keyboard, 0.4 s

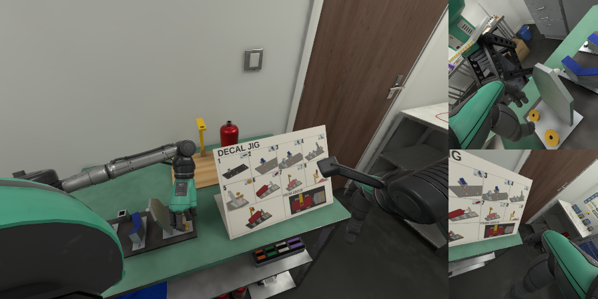R 265 348 225, 0 100 0, 50 0 87, 96, tips 15 -12 123, 21 106 124, 4 106 125, -13 107 122, -28 104 102. L -144 507 323, 0 100 0, 3 0 100, 38, tips 16 -21 125, 24 -74 126, 6 -74 125, -10 -40 63, -22 -39 57. Base. Head 30 34. Camera 584, -1 60 80, 100 2 0

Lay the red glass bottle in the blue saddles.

L> z12 thumb -1 9 1 index 0 -10 1 middle 0 -6 2 ring 0 0 9 little 0 1 4
